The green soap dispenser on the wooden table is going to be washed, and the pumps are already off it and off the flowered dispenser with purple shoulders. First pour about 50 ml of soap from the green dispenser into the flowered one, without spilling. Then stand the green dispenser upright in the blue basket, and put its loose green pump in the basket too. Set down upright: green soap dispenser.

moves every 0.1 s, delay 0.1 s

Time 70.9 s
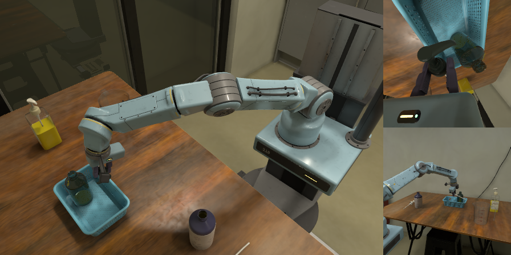C545 R427684382479597491420477445030e517619399

R498504472497512499500
R497507468498507499500
R498507474499503500500
R499504483
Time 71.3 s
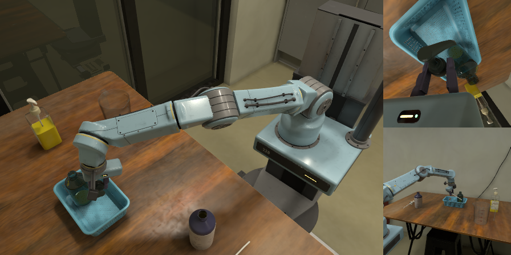C545 R426686370479597490412477459030e516628395

R500501491
hold
hold
hold
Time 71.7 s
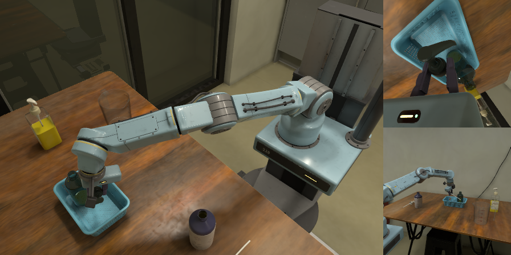C545 R426687366478597490412476459030e515631394

hold
hold
R500507502
R500514504500500499500
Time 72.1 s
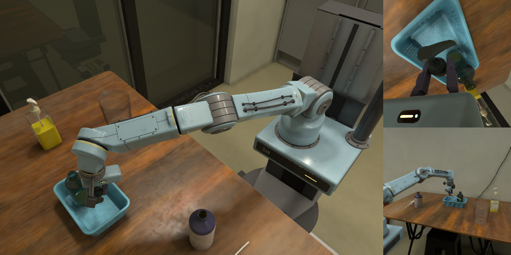C545 R426687366478597490412476459030e515631394

R501523505
R501528506
R501529505
R501526503
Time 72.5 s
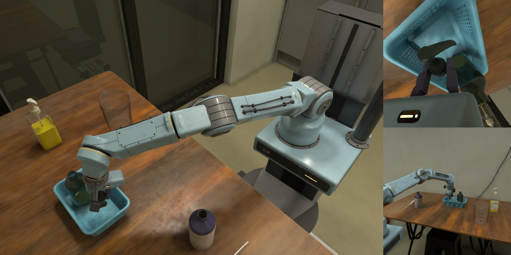C545 R426698369479597490412477459030e515633394

R501521500
R500518498
R499515497
R499511497
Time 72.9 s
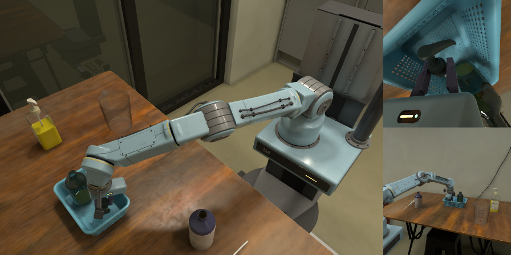C545 R426706369479597490412477459030e514638393

R500507498
hold
R500500500
hold
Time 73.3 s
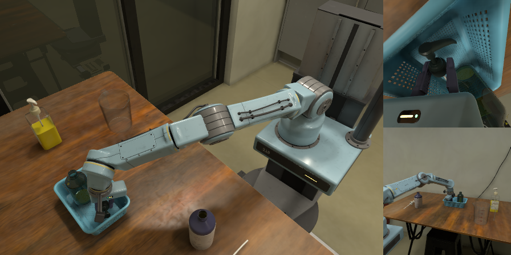C545 R426709368479597490412477459029e513640393

hold
R499500500500500500510
R498500499
R498499499
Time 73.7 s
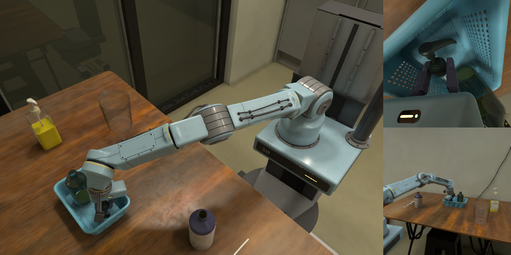C545 R426709368479597490412477459032e513640393

R499498499
R501491501
R503482502
R506467503
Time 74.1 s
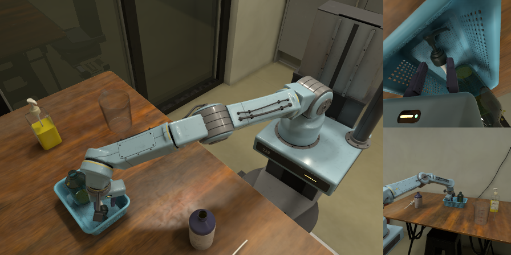C545 R426706368479597490412477459040e513640393

R510458504500500500514e514466493
R515451506e517458494
R518452508500501500525e520455497
R518457509e520460498
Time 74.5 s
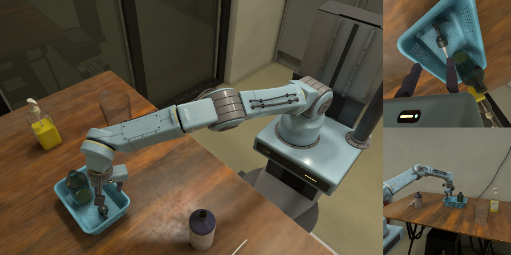C545 R431688370479597490412476459058e519625391

R517464508501500499508e518468500
R513475506
R509484504
R504493501500500500500
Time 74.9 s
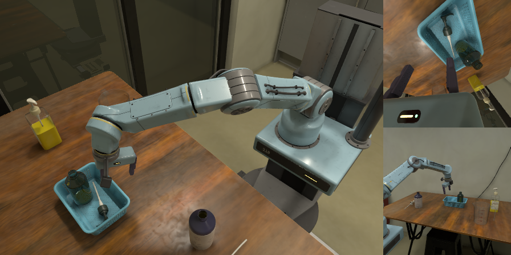C545 R437674373479597490411477460072e526611391

hold
hold
R500500501
hold
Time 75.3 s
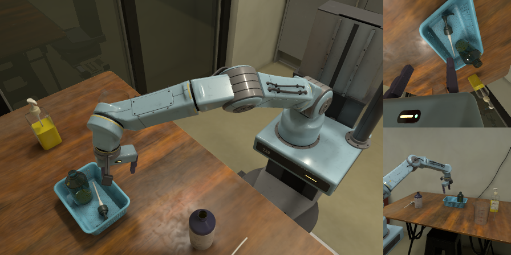C545 R438673373479597490411477460072e528609391

R500500500
hold
hold
hold
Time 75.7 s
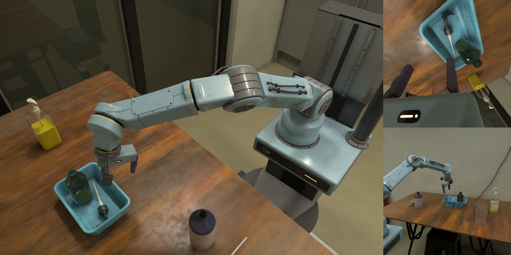C545 R438673373479597490411477460072e528609391

hold
hold
hold
hold
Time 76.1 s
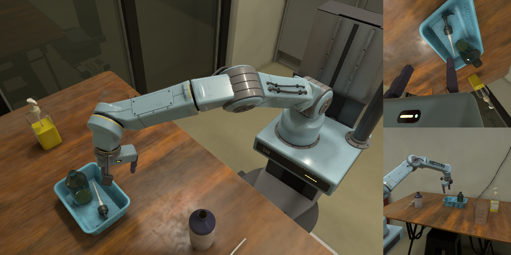C545 R438673373479597490411477460072e528609391

hold
hold
hold
hold
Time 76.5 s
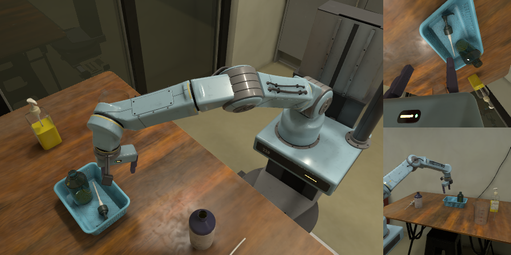C545 R438673373479597490411477460072e528609391

hold
hold
hold
hold
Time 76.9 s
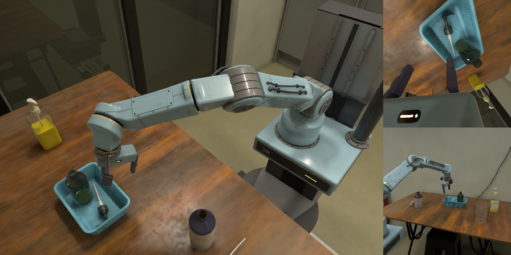C545 R438673373479597490411477460072e528609391

done
